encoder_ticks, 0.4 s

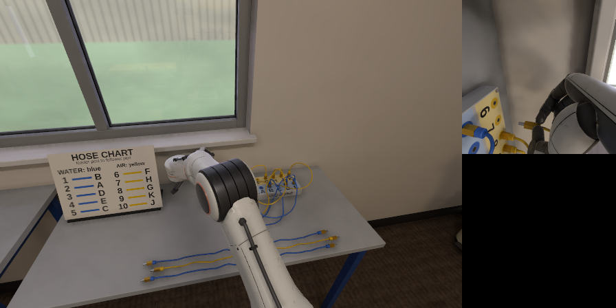R joints -20 46 78 -95 51 34, 847 73 128, 20 -75 -63, 97 23 4, 0, tips 24 52 155, 26 78 158, 9 64 89, -14 61 79, -31 59 72. Torso joints 469. Base. Camera 30 142 774, 82 -15 -56, -18 -98 0
1821,2567,2931,965,2632,2436,0,24,52,155,26,78,158,9,64,89,-14,61,79,-31,59,72,469,0,0,2048

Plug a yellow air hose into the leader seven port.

1817,2609,2939,899,2638,2512,0,28,74,143,31,57,144,9,63,89,-14,62,79,-30,59,73,469,0,0,2048
